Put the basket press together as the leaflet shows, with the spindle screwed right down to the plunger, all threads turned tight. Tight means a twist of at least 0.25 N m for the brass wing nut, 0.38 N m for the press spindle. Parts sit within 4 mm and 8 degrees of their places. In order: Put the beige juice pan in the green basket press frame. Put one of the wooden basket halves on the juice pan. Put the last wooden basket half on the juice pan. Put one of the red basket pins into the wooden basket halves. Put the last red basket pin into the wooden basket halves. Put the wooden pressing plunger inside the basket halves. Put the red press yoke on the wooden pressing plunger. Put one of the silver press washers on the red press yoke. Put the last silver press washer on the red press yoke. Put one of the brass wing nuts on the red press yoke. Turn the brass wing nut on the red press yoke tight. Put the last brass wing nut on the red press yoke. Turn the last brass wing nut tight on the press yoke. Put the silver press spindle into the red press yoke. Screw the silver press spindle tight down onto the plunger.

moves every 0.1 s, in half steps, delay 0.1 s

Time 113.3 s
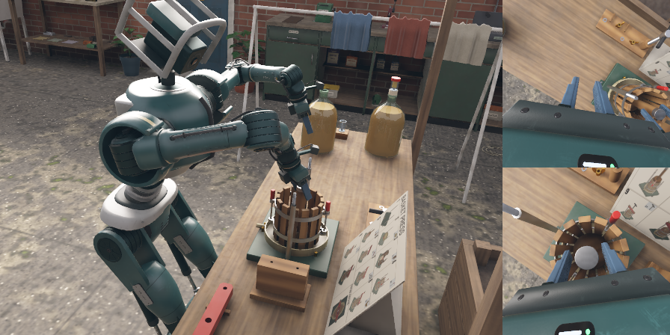C527 R549674554540589521547500412056e509590478 L558644615540591508506505400028e489610667

R489402481500490500500
R477412464499488503500
R466434441499488503500
R457456421500486500500
R450476411500486500500
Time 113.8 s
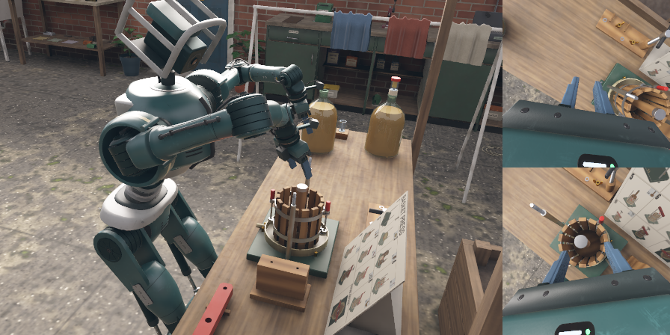C527 R543649543538589525556499417066e502577465 L558644615540591507506505400028e489610667

R446490408501486502500
R448502407499488503500e442500403
R448508407499488503500e436506409
R446510406499486503500e428516407
R446510406499486503500
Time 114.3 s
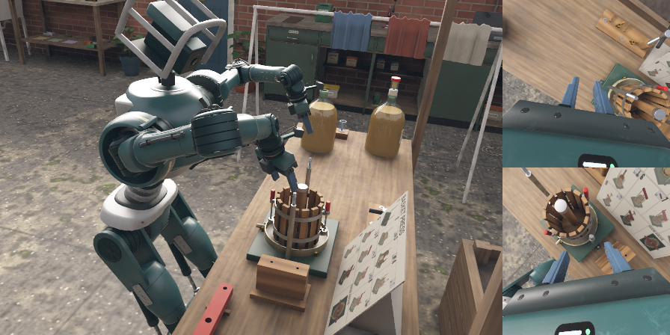C527 R529647518534589529566500425066e487576438 L558644615540591507506505400028e489611667

R446510408498488501500
R446510408500488500500
R448512407499486503500
R450512411499486503500e392544442
R460510433499490503500
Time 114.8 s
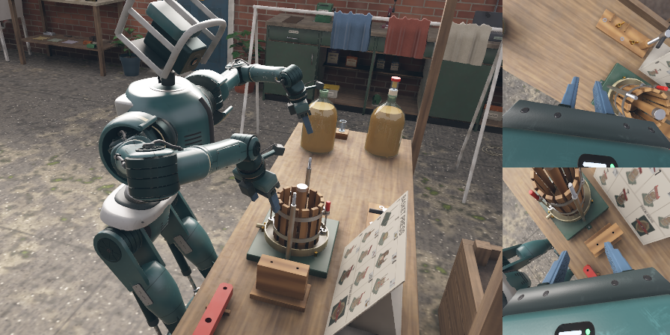C527 R515650493530590533575499434066e462586414 L558644615540591507506505400028e489610667

R473506455501494502500
R489504476
R497502493498500501500
hold
hold
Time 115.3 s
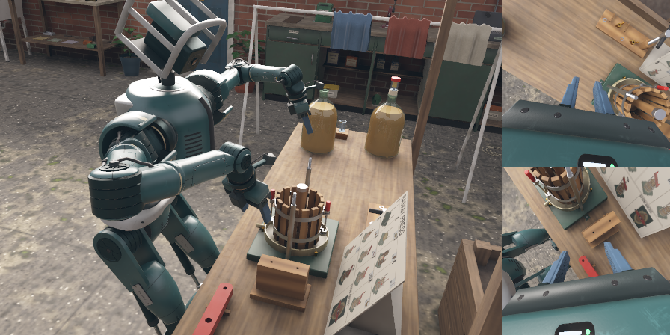C527 R510651484528590534577500437066e447592408 L558644615540591507506505400028e489610667

hold
B500503500
B500509500
B500516500
R501500502 B500521500
B500526500
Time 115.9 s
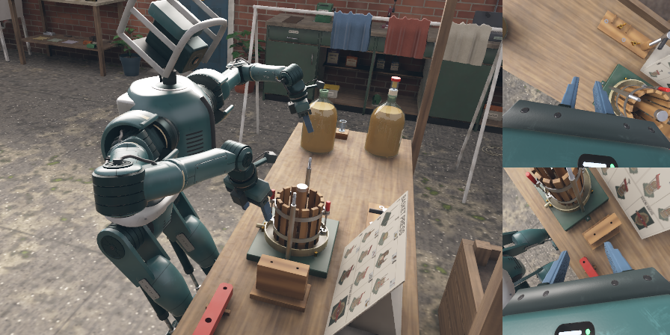C527 R511651488528590534577500436066e449592412 L559644618540591508506506400028e490610670

B499530500
B499533500
B500534500
B500534499
B500534499
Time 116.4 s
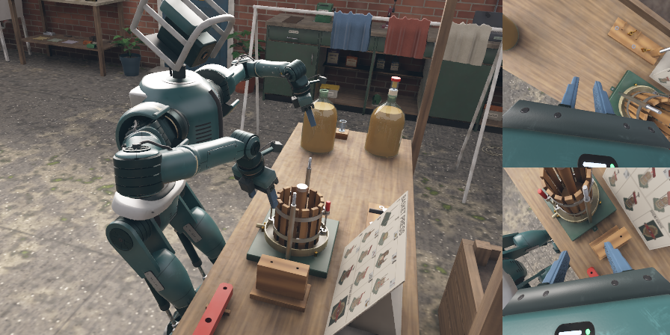C527 R516651504528590533577500436066e453592427 L563644634540591507506505400028e495610686

B499532500
B499529500
B500525500
B500520500
B500514500
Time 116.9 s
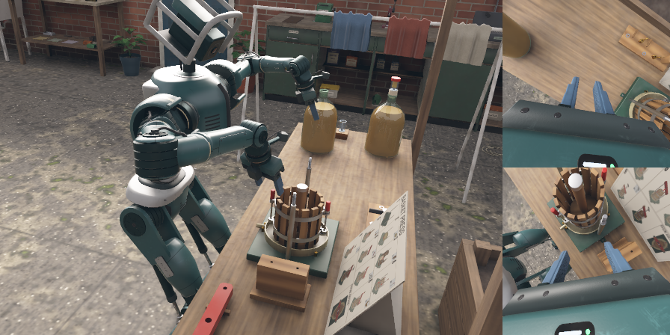C527 R520651520528590533577500436066e458592444 L568644650540591507506505400028e499610702

B500508500
hold
hold
hold
hold
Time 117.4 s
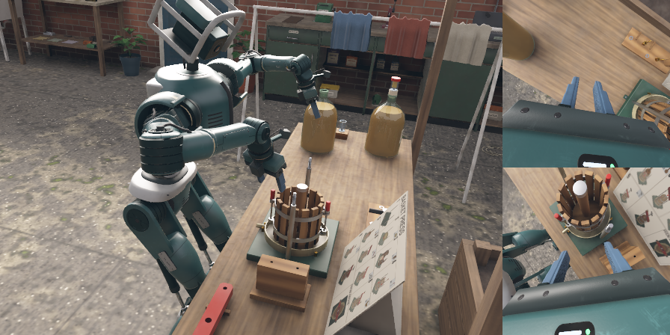C527 R522651523528590533577500436066e459592447 L569644654540591507506505400028e501610706

hold
R487518477500496500500
R474536453500492500500
R462548436500490500500
R457554427500488500500
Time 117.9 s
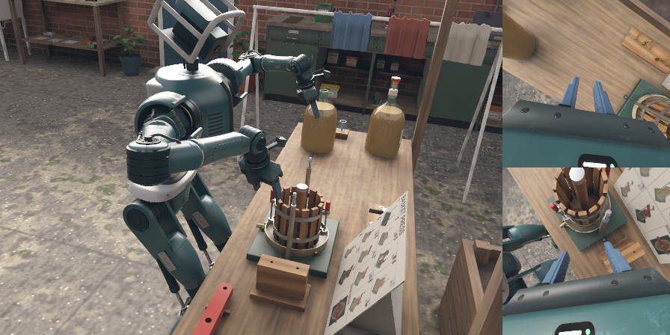C527 R518656517527590535580500439066e452596446 L569644654540591507506505400028e501610706

R456558424500486500500
R456556424500486500500
R455558422498488501500
R457558421498488501500
R458558423498486501500
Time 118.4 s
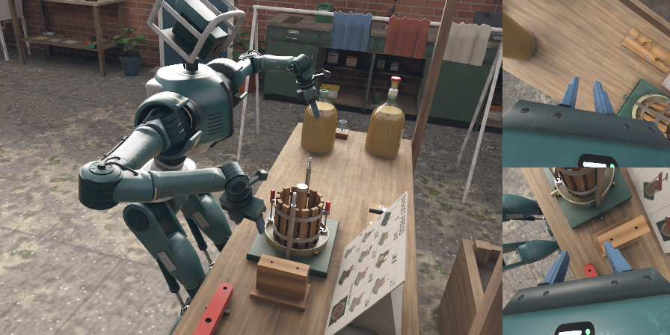C527 R506672495523590537586499449066e426612446 L569644654540591507506505400028e501610706

R456558424498486501500
R455558422498486501500
R455558422498488501500
R457558421498488501500
R457556421500486500500e496492502
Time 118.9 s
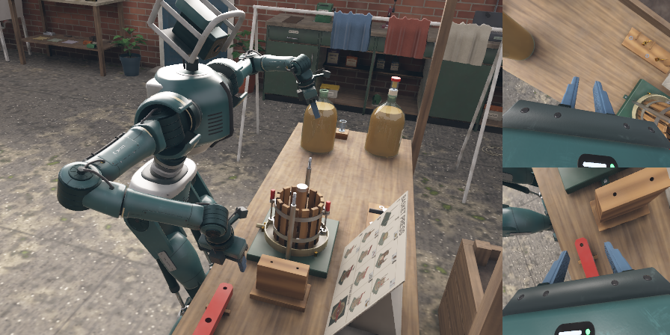C527 R494688474517590539592500460066e413616452 L569644654540591507506505400028e501610706

R458556423498486501500e503484497
R459554426498488501500e510486493
R467542443498490501500e515492493
R479528459
R492514482500496500500
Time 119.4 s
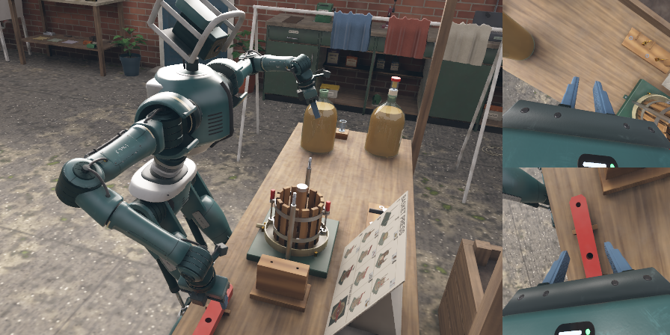C527 R483701455513591541595500470066e413614451 L569644654540591507506505400028e501610706

R496506495500498500500
hold
hold
hold
R501530497498500501500
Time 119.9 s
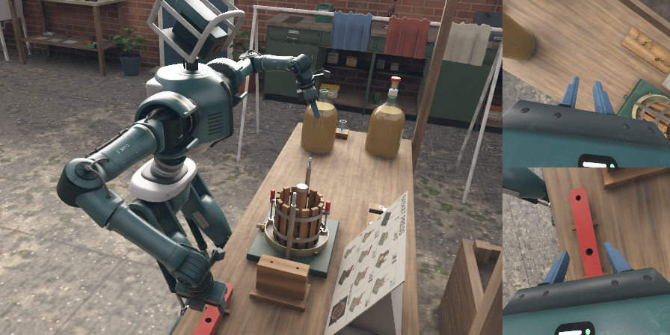C527 R483702454512591541596500471066e414614451 L569644654540591507506505400028e501610706

R503558497
R501568497
R499560498
R498544501
R500528500
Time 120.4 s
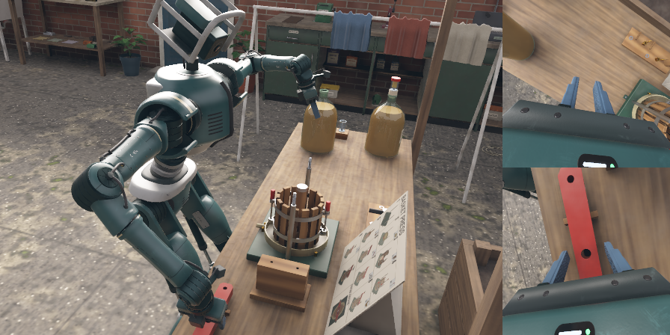C527 R483717453512591540596500472066e424614447 L569644654540591507506505400028e501610706

R499514498
hold
R500500500
R500500500500500500460
R500500500500500500460
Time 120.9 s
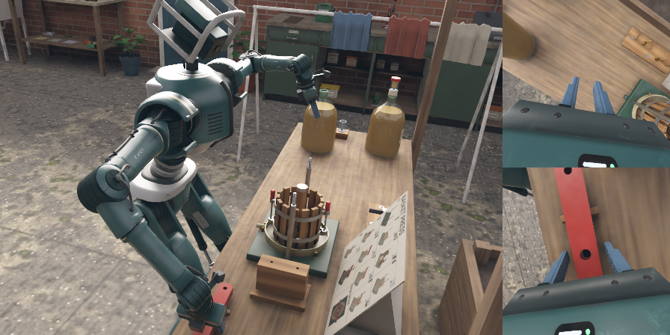C527 R483719453512591540596500471066e428614446 L569644654540591507506505400028e501610706

R500500500500500500460
R500498500500500500460
R500498500500500500460
R500500500500500500490
R500496500500500500490
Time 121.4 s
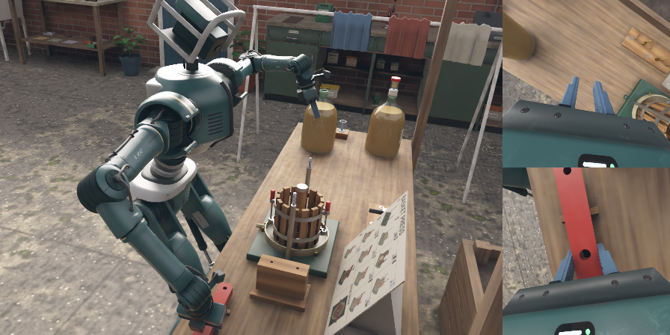C527 R483719453512591540596500471040e427614446 L569644654540591507506505400028e501610706

R500482500500500500490
R503466501
R503464501
R502470499
R500482500
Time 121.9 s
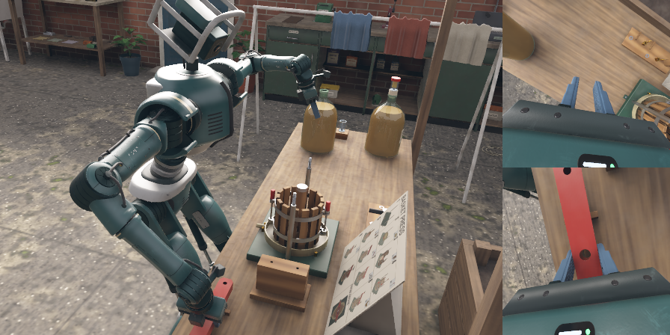C527 R483715453512591540596500471040e423613447 L569644654540591507506505400028e501610706

hold
hold
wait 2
R506468508
R513440523
R524426542
